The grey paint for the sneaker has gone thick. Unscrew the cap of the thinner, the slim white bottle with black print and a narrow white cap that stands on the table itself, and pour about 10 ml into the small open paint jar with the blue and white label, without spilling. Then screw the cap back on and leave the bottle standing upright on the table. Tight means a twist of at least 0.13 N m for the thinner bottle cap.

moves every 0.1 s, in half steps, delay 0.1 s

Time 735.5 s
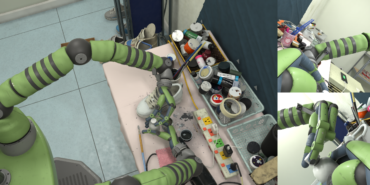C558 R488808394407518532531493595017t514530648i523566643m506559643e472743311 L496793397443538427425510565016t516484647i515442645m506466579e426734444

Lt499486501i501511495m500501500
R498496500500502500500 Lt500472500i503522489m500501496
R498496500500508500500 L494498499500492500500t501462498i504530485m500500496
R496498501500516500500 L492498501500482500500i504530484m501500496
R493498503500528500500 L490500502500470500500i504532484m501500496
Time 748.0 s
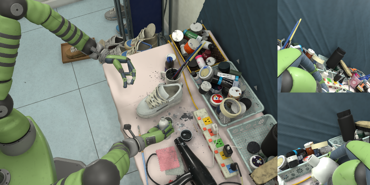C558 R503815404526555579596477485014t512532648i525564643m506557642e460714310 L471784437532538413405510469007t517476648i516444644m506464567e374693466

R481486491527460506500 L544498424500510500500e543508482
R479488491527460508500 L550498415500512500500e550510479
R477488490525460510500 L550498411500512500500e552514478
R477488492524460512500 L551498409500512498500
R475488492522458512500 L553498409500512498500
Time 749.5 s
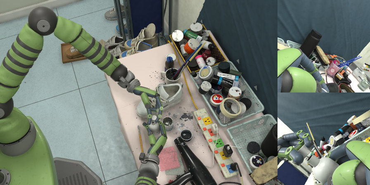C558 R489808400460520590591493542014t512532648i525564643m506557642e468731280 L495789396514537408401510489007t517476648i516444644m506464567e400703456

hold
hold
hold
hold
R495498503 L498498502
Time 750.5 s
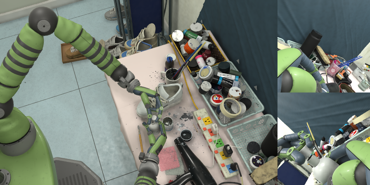C558 R488808401461519590591493541014t512532648i525564643m506557642e468731280 L495789396514538408401510489007t517476648i516444644m506464567e399703456

R499496504501514506500 L493496493503486492500
R499496506501524508500 L491496491504476490500
R497496506501530508500 L490496488504470488500
R497496506501534506500 L491500491504468490500
R499498506501534504500 L491500493503468492500
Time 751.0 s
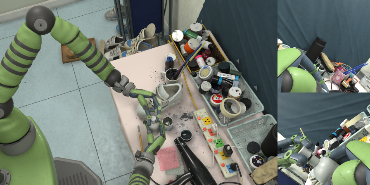C558 R489807402475517595597498526014t512532648i525564643m506557642e468730281 L494789395532538413405517473007t517476648i516444644m506464567e398700455

R499500504499532504500 L493504493503468496500t498492499m501500499
R499500504500530502500 L495506495502468498500
R499498504500528500500 L497508495500472500500
R499498504500526500500 L496512497500474500500
R497498504500518500500 L496514499500482500500
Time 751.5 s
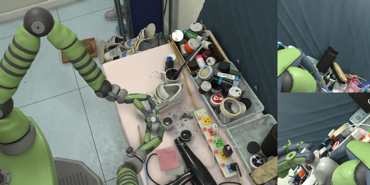C558 R491807403497516599600499503014t512532648i525564643m506557642e469729287 L495790394551538423414519453008t516477647i516444644m507463567e399698449

R498498502500512500500 L496514497502488500500
L498514500500494500500t499488500i501516494
L498512500t499484500i501519492
L498510500t500480499i502522490
R500496498498500498500 Lt499478498i502520490
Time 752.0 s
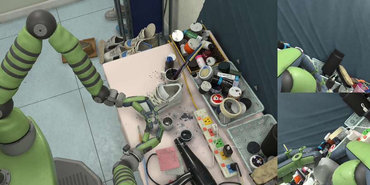C558 R491808404502516599600500498014t510532648i524564643m506557642e469730289 L495792394555538426417519448000t518470647i516451641m507463567e401699448

R501494496498494498500 L498504502502508500500t499477497i502519490
R499494494500484498500 L497504504500516500500t499477497i503520488
R501494492500472498500t509529495i496478493m500492497 L499502506500530500500t500471494i505526487
R500494490500462500500 L501502508500538502500e498522536
R502494488500456500500 L502502510500546502500e500526538
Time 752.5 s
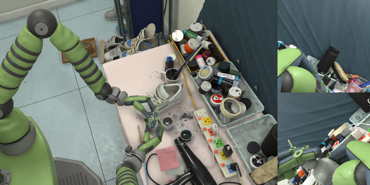C558 R489807404485516597599499516013t511532648i525564643m506556642e469730285 L495792394541538417409519463000t520464647i516455641m507463566e400700451

R500496486500452500500 L500502510500548502500t496501499i500492503m499504515
R502498486500452498500e502520464 L500504510500548500500t495498499
R502498486500454498500 L502504510500546500500t496489499i501506498m500502511
R502498486500454498500 L502504510500546500500t498476496i503522489m500499499
R502498486498454498500 L504506511500548502500t499467493i504531483m500500496
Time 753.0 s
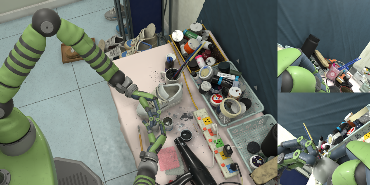C558 R488807401455515588589499546013t513532648i524564643m506556642e469734279 L494792394514538408402520493000t520462646i515452642m507467578e403707457

R504498486498452498500 L504504511502548502500t499468493m500500496
R504498486500452498500t503528494m500494498 L504506511502548502500t498468492i505529484m500500496
R502498486500452498500 L504504511502548500500m500500496
R502498488500454498500 L504504511500548500500t497469492m500500496
R502498488500454498500 L504504511502548500500t497468492i505530483m500500496
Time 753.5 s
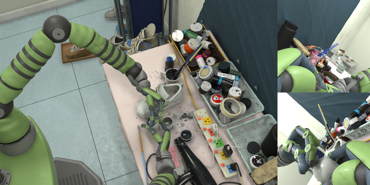C558 R487807399427516567567499574015t513531648i524565643m506556642e471735288 L493793394481538409406520528000t522459646i515453643m507467572e411716455

R504500488500454498500 L504504511502548502500m500500496
R504500488500452498500 L505504509502548502500t497468492m500499496
R504498488500454498500 L507504509502546502500i506530482
R504498490502460498500 L505504507502538500500m500498498
R501498492502470498500t502529495 L503502507502530500500m500498498
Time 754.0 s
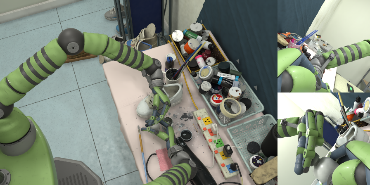C558 R487807396409516538539500592015t513531648i524565643m506556642e473742302 L493793395452538421421519558000t523457646i515454643m507466568e422728449

R499498494502482498500 L501502506502518500500
hold
hold
Lt495473492i506529483
L499502508500500502500t495473492i506530483
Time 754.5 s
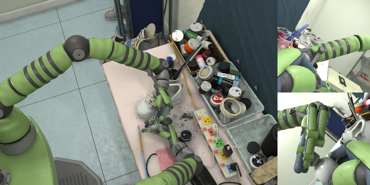C558 R487807395406516530531500595014t512532648i524565643m506557642e473745305 L493793395445538426426519564000t524452645i515455643m507464566e424732447

hold
hold
L499498506t497476492
L499496506t496491497i504518489m500501502
L499494506t492519502i500495498m500502508
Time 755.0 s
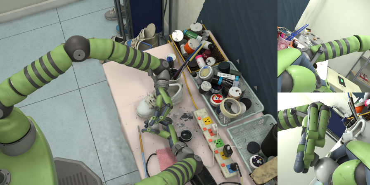C558 R487807395406516530531500595014t512533648i524565643m506557642e473745305 L493793395445538426426519565000t525448644i515456642m507465566e425733447

L499494506t490535502i500478501m500502513
L501494506t491534502i500476502
L501494506t491534501
L501498506504500503500t493521499m500500503
Rm500491496 L502500502t494513498m500499503
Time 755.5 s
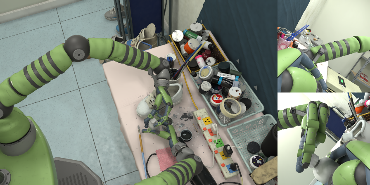C558 R487807394406516531531499595013t510533648i525564642m506557643e473745305 L493792396445538426426518565021t517486647i515432644m506468579e424732447

L504500501505500505500t497505499m500499502
L504500501505500505500t498500500
L504502501505500507500
Rt507528495 L504504501505500507500
L506504501505500507500t499500499
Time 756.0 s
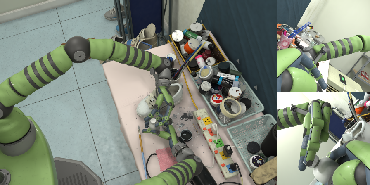C558 R487807394406516531531499595013t510532648i525564642m506557642e473745305 L495793397443538427425512565022t516486647i515432644m506468580e425733446

L504504501t499501499m500498502
L502502500
L500500500502498502500m500499502
Lt498503499
Lt497504499
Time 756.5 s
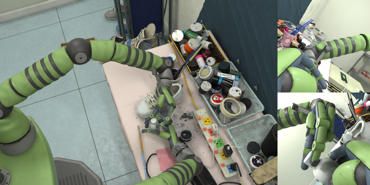C558 R487807394406516531531499595013t511533648i525564642m506557642e474745305 L495794397443538427424510565021t517485647i515432644m506467581e426734445

hold
Lt497504499
R498498502500508500500 L496498499500494498500t497504499
R496496501498516500500 L496498501500484498500
R493496503498528500500e496472459 L493496503500472500500
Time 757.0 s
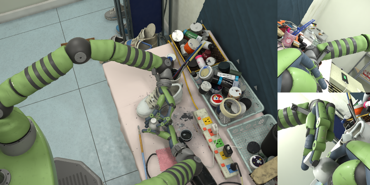C558 R487807395408516536537500593013t511533648i525564642m506557642e473744303 L496793397447538424421510561022t515487646i515432644m506467581e425732446

R491496503498536500500 L491498503500462500500t497503499
R493498503498544500500 L490498502500456500500
R493498505498546500500t507528495 L488498502500454500500
R493498505498546502500 L488498502500454500500
R493498505498544502500 L490498502500454500500t498504498
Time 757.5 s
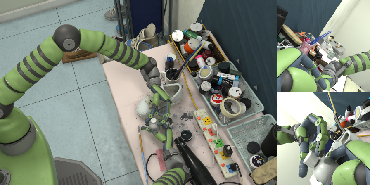C558 R487807398424516564564501576013t512533648i525564642m506557642e471736291 L495793397474537411406510532022t515487646i515432644m506467581e415718452

R495498505498544502500e491490440 L490498500500454500500
R495498507498546502500 L490498500500454500500t499502498
R495498505498546500500 L488498500500454500500t500503498
R495498507500546500500 L488498500500454500500m500499502
R495498507500544500500 L488498498502456500500t499506498
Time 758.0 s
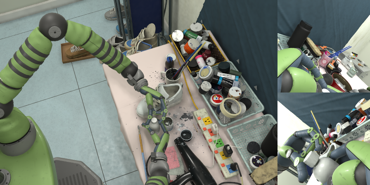C558 R488807400447516583585502553013t512533648i525564642m506557642e469734278 L495793397503537407401510501020t516483647i515432644m506466581e405708456

R495498507500544500500 L490498498502456500500
R497498508500544500500 L490498496502456500500t499506498m500500501
R499498508498546500500 L488498496500454500500t499504498
R499500508498546500500 L488500496500454500500
R501500506498546500500 L490500496500454500500
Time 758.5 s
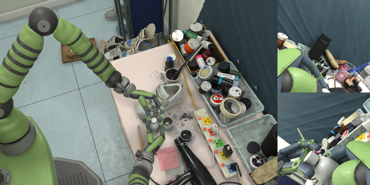C558 R489807403477515596597502523013t512533648i525564642m506557642e469733278 L495793396533537413406510468019t516483647i515432644m506466582e399701455

R501500506500546500500 L492500497500454500500t499504498
R501500506500546500500 L492498497500452500500
R501500508500546500500 L492498497500452500500
R503500507498546500500 L491500495502452500500
R503500507498546500500 L493500495502454500500
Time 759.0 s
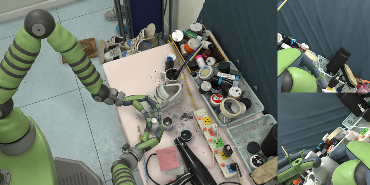C558 R492807404514516598599502485013t512533648i525564642m506557642e470732289 L495793396563538432424510435018t517482647i515432644m506466582e400696445

R501500506500546500500 L493500493500456500500
R501498506500540500500 L495498495500462500500
R501498506500530500500 L495498495500470500500
R502496502500518498500 L496498497500480500500
hold
